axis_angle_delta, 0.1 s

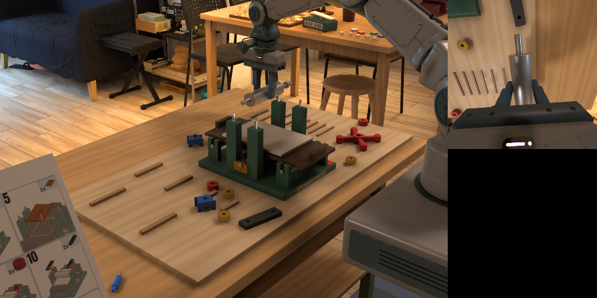R 708 -250 84, 0 -1 -100, 100 1 0, 40. Base. Camera -227 935 615, 61 -67 -42, -74 -67 -2

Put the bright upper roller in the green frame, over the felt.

position: -1.5 1.9 5.0; rotation: -0.72 -0.69 0.00 0.2; gripper: 0.0
base: 0.0 0.0 0.0
